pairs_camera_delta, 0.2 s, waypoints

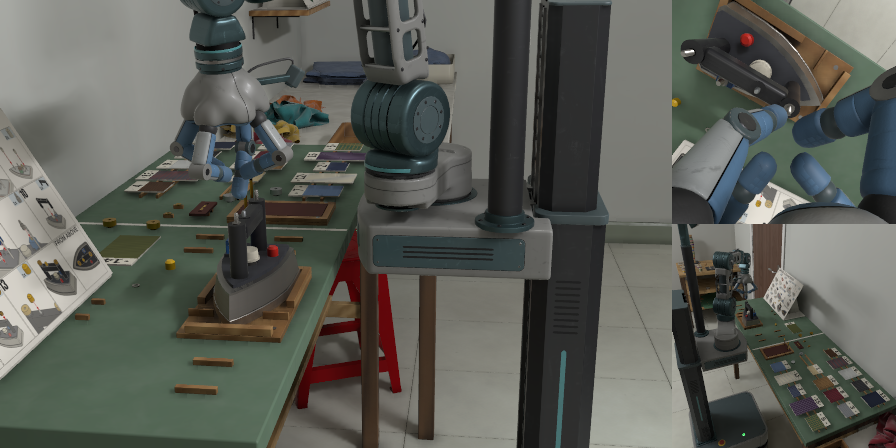R -134 -49 1165, 6 91 41, -39 40 -83, 11, tips 0 -9 162, 22 0 126, 0 21 125, -22 0 126. Base. Camera 493, -2 -95 -31

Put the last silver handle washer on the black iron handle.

grip=-8 thumb thumb_x=+0 thumb_y=+9 thumb_z=-4 index index_x=-1 index_y=+0 index_z=-2 middle middle_x=+0 middle_y=+0 middle_z=+0 ring ring_x=+1 ring_y=+0 ring_z=-2 | base forward=+0 left=+0 turn_left=+0.0
